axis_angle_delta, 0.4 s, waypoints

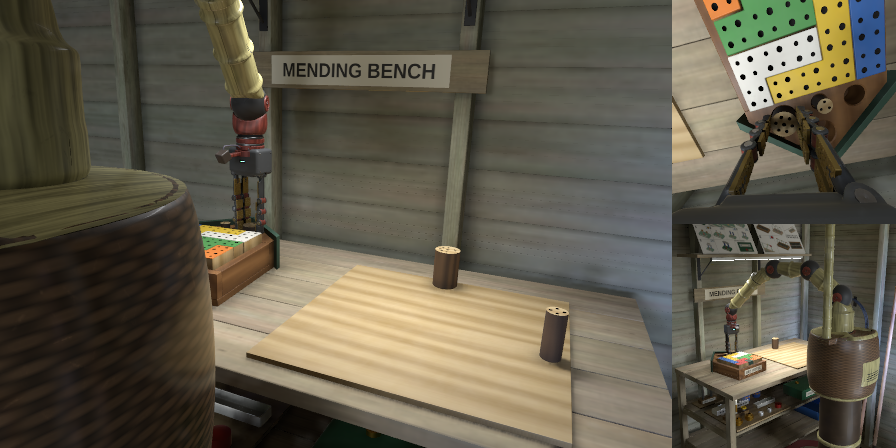R 734 217 937, 0 0 -100, 17 99 0, 40. Base. Camera -205 -421 1240, 88 39 -26, 41 -91 3

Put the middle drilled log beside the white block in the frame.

position: 0.0 0.0 -0.1; gripper: 5.0
base: 0.0 0.0 0.0
